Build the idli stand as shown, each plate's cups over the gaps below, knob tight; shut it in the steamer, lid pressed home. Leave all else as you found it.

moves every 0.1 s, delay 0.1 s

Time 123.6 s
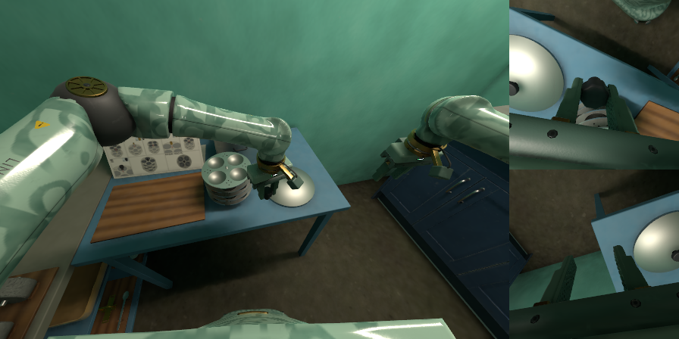C547 R595600335498599514401500488050e631549263 L511611325500600500411500454030e443532305 E498547

L526495503501491499500
L512497502500495499500
L503499500
L500500500500500500500
hold
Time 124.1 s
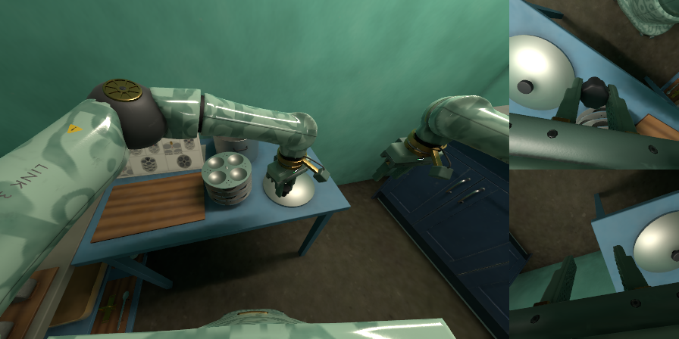C547 R595600335498599514401500487050e631549263 L521609326500600500418500443030e455533304 E498547

hold
hold
B502501501
B505504503
B509507506
B513510509
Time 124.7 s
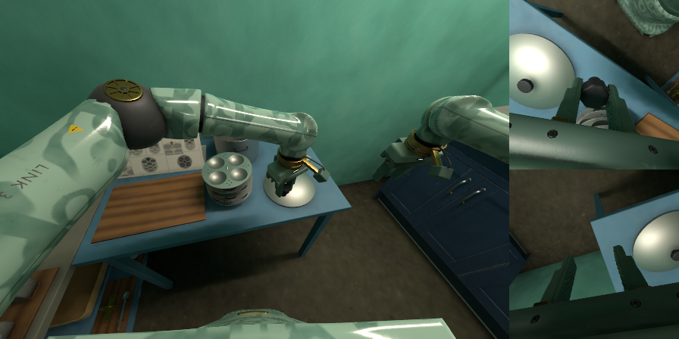C547 R595600335498599514401500488050e631550263 L521609327500600500417500444030e455533304 E498547

B517512511
B520514512
B522516514
B524518515
B526519516
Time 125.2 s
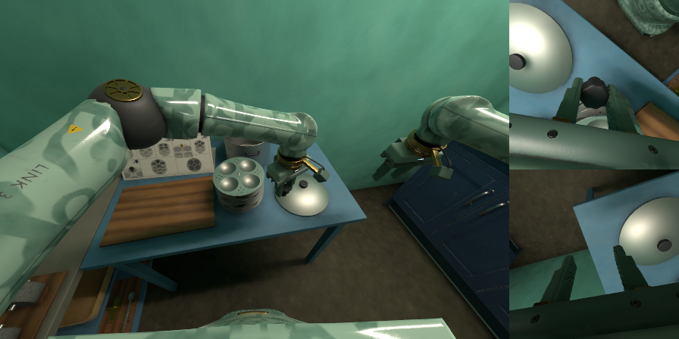C547 R595600335498599514401500488050e631550263 L521609327500600500417500444030e455533304 E498547

B527519517
B527519518
B527520518
B526519516
B525518515
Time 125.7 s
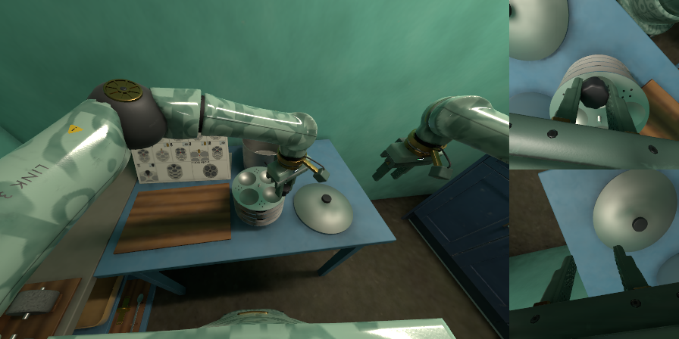C547 R595600335498599514401500487050e631550263 L521609327500600500417500444030e455533304 E498547

B523517515
B521515514
B518513511
B514511509
B511508507
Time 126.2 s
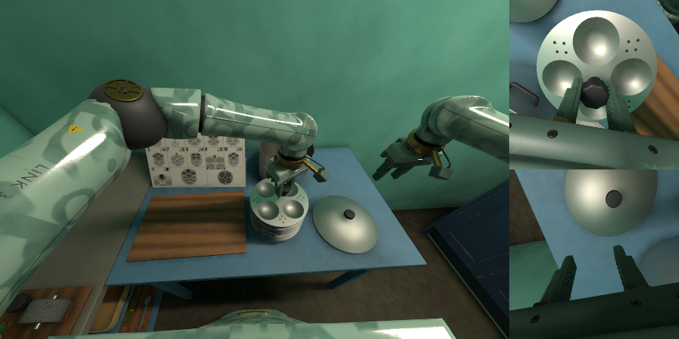C547 R595600335498599513401500488050e631549262 L521609326500600500417500444030e456533303 E498547

L500499498 B507505505
hold
hold
hold
hold
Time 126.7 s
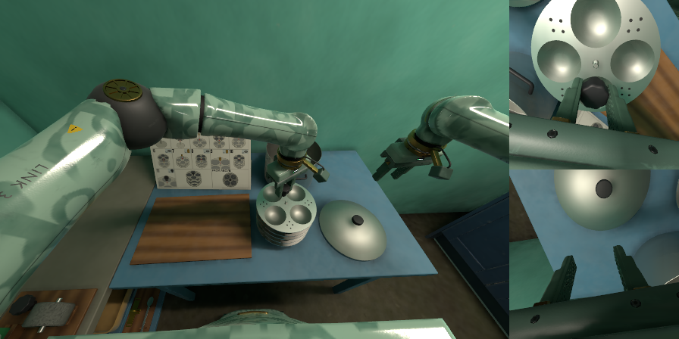C547 R595600335498599514401500488050e631550263 L521609326500600500417500444030e455533304 E498547

hold
L504504495
L508508490
L507510491
L503510495
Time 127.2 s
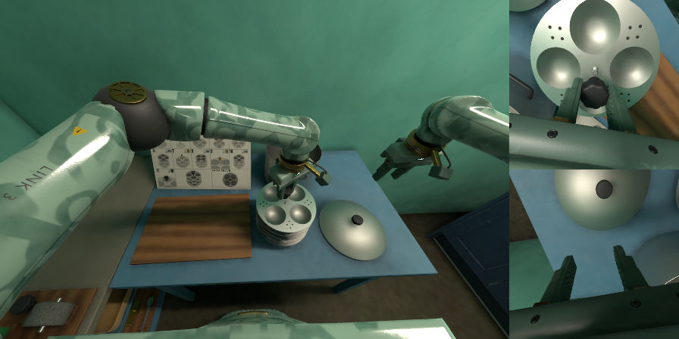C547 R595600335498599514401500488050e631550263 L523611325500600500417500444030e457533303 E498547

L501511498
L500510500
L500506500
L500502500
hold
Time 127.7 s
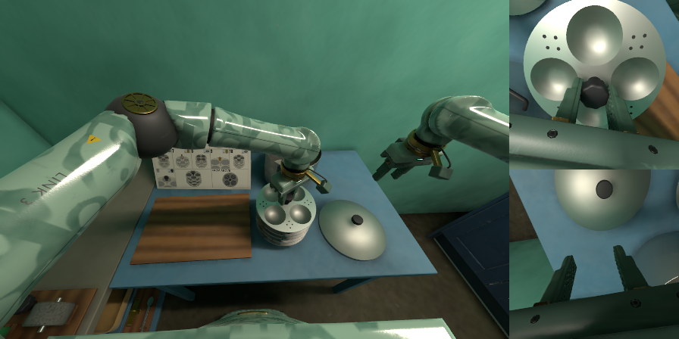C547 R595600335498599514401500488050e631550263 L523616324500600500417500444030e458537303 E498547

hold
hold
L500500499500512500500
L500500499500533500500
L500501499500547500500
L500500500500552500500
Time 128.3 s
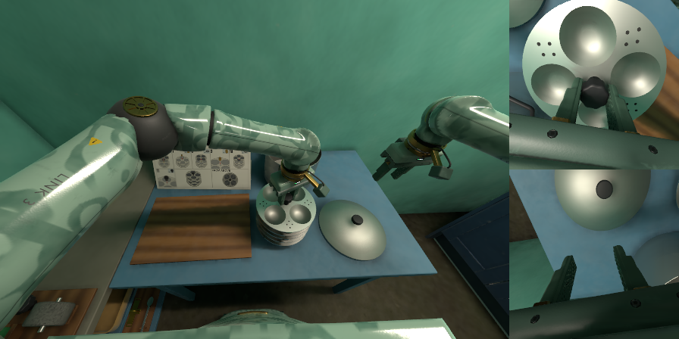C547 R595600335498599514401500487050e631550263 L523616323500600501407500463030e458539304 E498547

L500501500500553500500
L500501500500553501500
L500501500500553501500
L499500500500553500500
L499500500500553500500
